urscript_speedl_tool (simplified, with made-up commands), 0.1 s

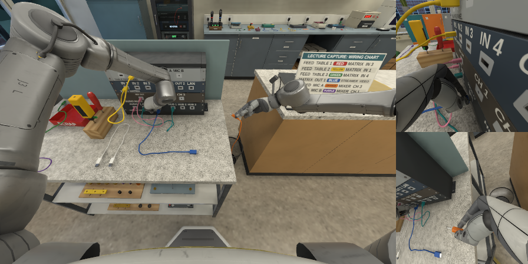R 184 412 477, -85 43 -30, 1 59 81, 2, tips 16 35 134, 18 58 136, 7 48 67, -11 47 60. L -237 479 615, 4 86 51, 100 -4 0, 0, tips 17 -39 134, 18 -58 133, 7 -49 67, -11 -47 60. Base. Head 0 48. Camera 1410, 0 74 67, 100 0 0

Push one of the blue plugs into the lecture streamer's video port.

right: speedl(in_tool([0.000, 0.000, 0.000, 0.00, 0.00, 0.00]), a=5)
right: rq_move(255)
right: set_thumb([0.000, 0.000, 0.000])
right: set_index([0.000, 0.000, 0.000])
right: set_middle([0.000, 0.000, 0.000])
right: set_ring([0.000, 0.000, 0.000])
left: speedl(in_tool([0.000, 0.000, 0.000, 0.00, 0.00, 0.00]), a=5)
left: rq_move(255)
left: set_thumb([0.000, 0.000, 0.000])
left: set_index([0.000, 0.000, 0.000])
left: set_middle([0.000, 0.000, 0.000])
left: set_ring([0.000, 0.000, 0.000])
set_base([0.000, 0.000, 0.00])
set_head([0.00, 0.00])
